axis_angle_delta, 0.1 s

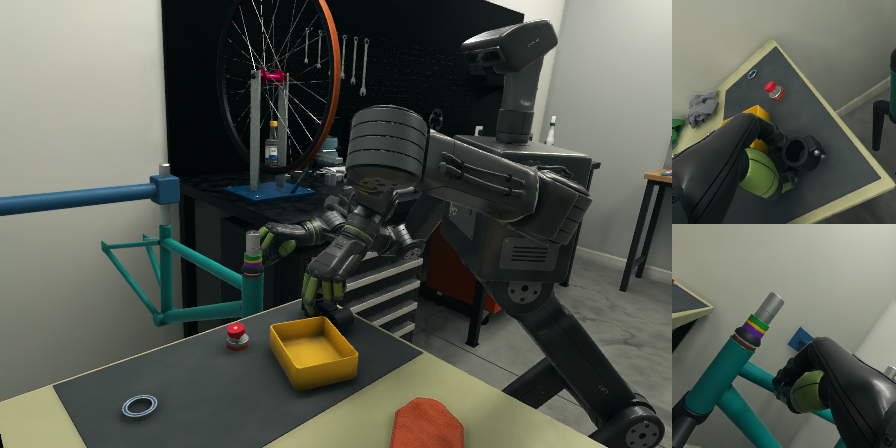R 526 -93 17, 62 36 -69, 61 33 72, 0, tips 14 41 124, 22 51 126, 4 50 125, -12 51 122, -28 53 109. L 379 131 25, 2 0 -100, -74 -67 -1, 23, tips 14 -27 124, 23 -65 126, 6 -66 125, -10 -43 56, -22 -42 50. Base. Camera 414 896 414, -6 -96 -28, -100 4 6

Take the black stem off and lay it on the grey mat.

right position: 0.0 0.0 0.0; thumb: 0.0 0.2 -0.1; index: 0.0 -0.2 -0.1; middle: 0.0 -0.1 0.0; ring: 0.0 0.0 0.0; little: 0.0 0.1 0.0
left position: 0.0 0.0 -0.1; rotation: -0.13 0.97 0.22 0.1; gripper: 0.9; thumb: 0.0 -0.2 0.0; index: 0.0 0.1 0.0; middle: 0.0 0.1 -0.1; ring: 0.0 0.0 0.0; little: 0.0 0.0 0.0
base: 0.0 0.0 0.0
